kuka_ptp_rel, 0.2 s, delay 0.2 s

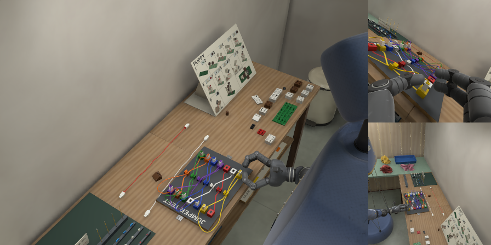R joints 17 69 -94 111 58 5 111, 525 -342 74, 88 45 -14, 46 -77 44, 19, tips 0 -22 158, 15 19 160, -15 20 160. Torso joints 844. Base. Camera -81 654 1445, 49 -52 -69, -73 -68 -1

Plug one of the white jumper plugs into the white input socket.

PTP_REL {A1 5.80, A2 2.30, A3 2.65, A4 4.15, A5 -13.88, A6 -11.33, A7 1.08}
GRIP(19.2)
